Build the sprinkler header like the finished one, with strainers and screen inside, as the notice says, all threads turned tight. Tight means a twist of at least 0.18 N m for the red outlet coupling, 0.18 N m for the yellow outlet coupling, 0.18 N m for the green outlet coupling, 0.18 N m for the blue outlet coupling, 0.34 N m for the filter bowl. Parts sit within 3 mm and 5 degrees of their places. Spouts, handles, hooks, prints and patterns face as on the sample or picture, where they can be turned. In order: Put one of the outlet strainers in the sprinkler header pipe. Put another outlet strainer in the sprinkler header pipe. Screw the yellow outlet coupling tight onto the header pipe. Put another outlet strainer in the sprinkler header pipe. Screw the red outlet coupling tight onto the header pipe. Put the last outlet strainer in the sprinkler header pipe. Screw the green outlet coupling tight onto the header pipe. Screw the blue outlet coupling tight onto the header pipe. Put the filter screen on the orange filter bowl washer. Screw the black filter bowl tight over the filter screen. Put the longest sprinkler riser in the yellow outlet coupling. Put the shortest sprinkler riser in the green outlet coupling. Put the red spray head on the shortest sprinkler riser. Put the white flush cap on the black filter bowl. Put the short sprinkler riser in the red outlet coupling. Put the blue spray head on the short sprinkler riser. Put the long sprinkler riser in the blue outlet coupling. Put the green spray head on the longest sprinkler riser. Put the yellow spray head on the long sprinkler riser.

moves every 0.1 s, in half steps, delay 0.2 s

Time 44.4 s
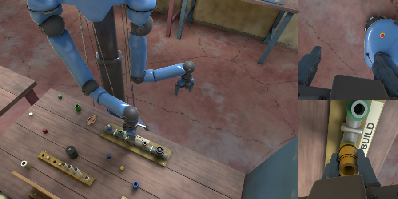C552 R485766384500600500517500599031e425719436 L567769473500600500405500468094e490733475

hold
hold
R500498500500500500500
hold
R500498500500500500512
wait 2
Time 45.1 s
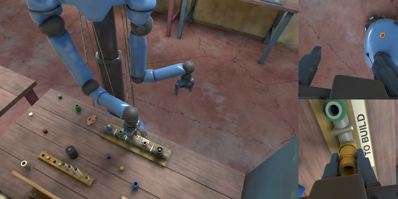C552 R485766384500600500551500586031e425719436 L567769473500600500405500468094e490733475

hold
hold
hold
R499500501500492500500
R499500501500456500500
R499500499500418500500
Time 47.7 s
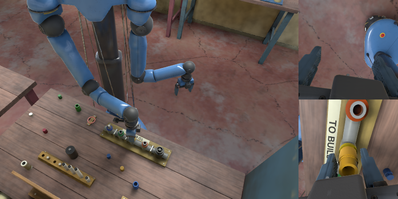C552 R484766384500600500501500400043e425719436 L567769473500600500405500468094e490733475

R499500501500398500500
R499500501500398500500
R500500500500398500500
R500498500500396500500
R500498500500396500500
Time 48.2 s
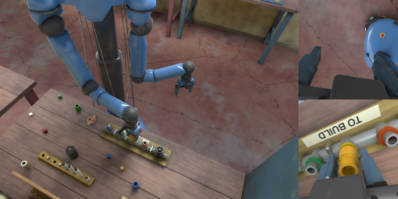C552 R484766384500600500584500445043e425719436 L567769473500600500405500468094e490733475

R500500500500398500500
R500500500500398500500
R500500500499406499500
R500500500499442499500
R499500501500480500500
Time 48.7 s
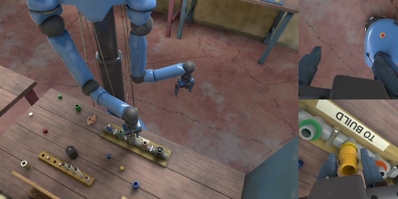C552 R485766384500600500588500548043e425719436 L567769473500600500405500468094e490733475

hold
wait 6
R499500501500500500460
R499500501500500500460
R500500500500500500460
hold
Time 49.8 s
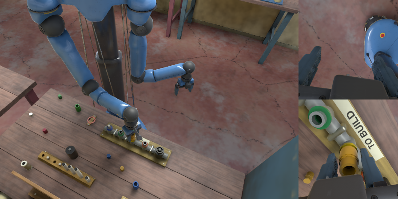C552 R484766384500600500578500562043e425719436 L567769473500600500405500468094e490733475

R500498500500500500463
hold
R500498500500524500500
R500500500500566500500
R500500500500592500500
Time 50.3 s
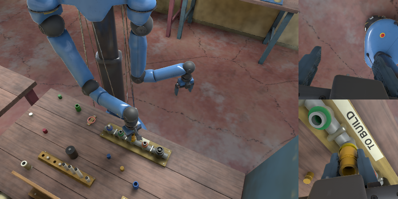C552 R484766385500600500578500563032e425719436 L567769473500600500405500468094e490733475

R500500500500600500500
R500500500500602500500
R500500500500604500500
R500500500500602500500
R500500500500602500500
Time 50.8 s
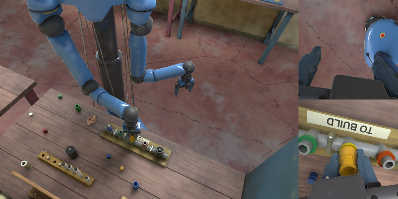C552 R484766385500600500599500486032e425719436 L567769473500600500405500468094e490733475

R500500500500602500500
R500500500500602500500
R500500500500604500500
R500500500500602500500
R500500500500602500500
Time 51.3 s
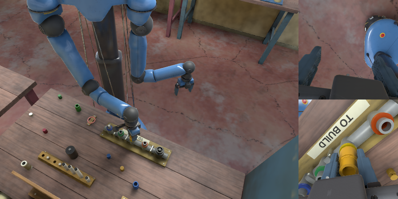C552 R484767384500600500542500409032e425719436 L567769473500600500405500468094e490733475

R500500500500602500500
R500500500500602500500
R500500500500602500500
R500500500500602500500
R500500500500602500500
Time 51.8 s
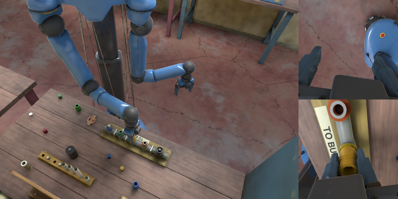C552 R484767384500600500448500415032e425719436 L567769473500600500405500468094e490733475

R500500500500604500500
R500500500500604500500
R500500500500602500500
R500500500500602500500
R500500500500602500500
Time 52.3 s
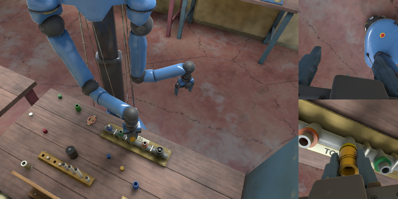C552 R484767384500600500400500497032e425719436 L567769473500600500405500468094e490733475

R500500500500602500500
R500500500500602500500
R500500500500602500500
R500500500500602500500
R500500500500602500500
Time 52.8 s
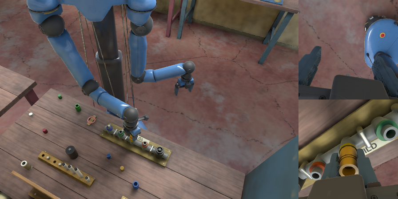C552 R484767384500600500442500581032e425719436 L567769473500600500405500468094e490733475

R500500500500604500500
R500500500500604500500
R500500500500578500500
R500500500500536500500
hold
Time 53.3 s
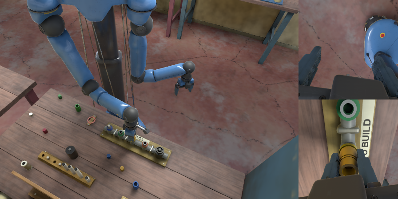C552 R484767384500600500543500590032e425719436 L567769473500600500405500468094e490733475

hold
R500498500500500500511
hold
hold
hold
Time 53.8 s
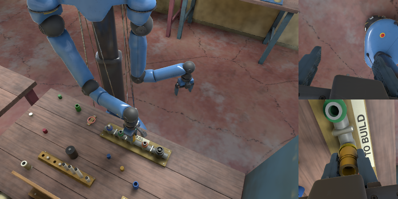C552 R484767384500600500551500586032e425719436 L567769473500600500405500468094e490733475

R500500500500492500500
R500500500500456500500
R500500500500418500500
R500500500500402500500
R499500501500398500500
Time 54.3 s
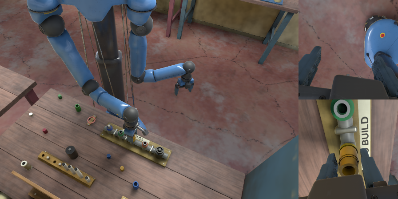C552 R484767384500600500529500596043e425719436 L567769473500600500405500468094e490733475

R499500501500398500500
R500500500500398500500
R500498500500396500500
R500498500500396500500
R500500500500398500500
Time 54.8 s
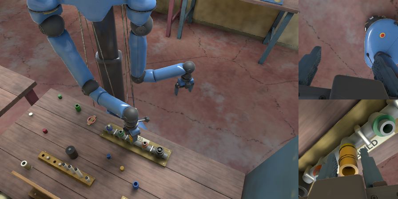C552 R484767384500600500429500571043e425719436 L567769473500600500405500468094e490733475

R500500500500398500500
R500500500500398500500
R500500500500398500500
R500500500500398500500
R500498500500398500500
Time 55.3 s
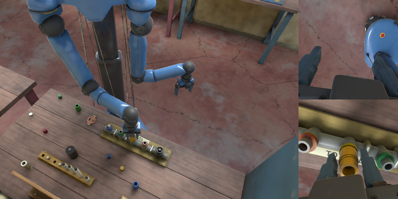C552 R484767384500600500402500480043e425719436 L567769473500600500405500468094e490733475

R500498500500398500500
R500500500500398500500
R499500501500398500500
R499500501500398500500
R500500500500398500500
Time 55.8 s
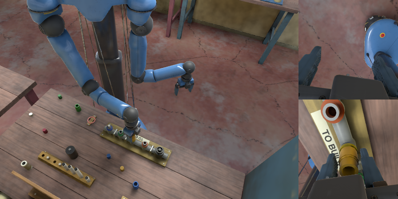C552 R484767384500600500453500411043e425719436 L567769473500600500405500468094e490733475

R500500500500398500500
R500498500500398500500
R500500500500398500500
R500500500499398499500
R500500500499398499500
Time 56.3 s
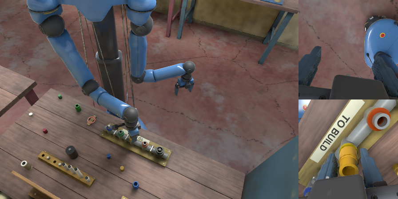C552 R484767384500600501548500412043e425719436 L567769473500600500405500468094e490733475

R499500501500398500500
R500498500499398501500
R500498500500398500500
R500500500500398500500
R500500500500398500500
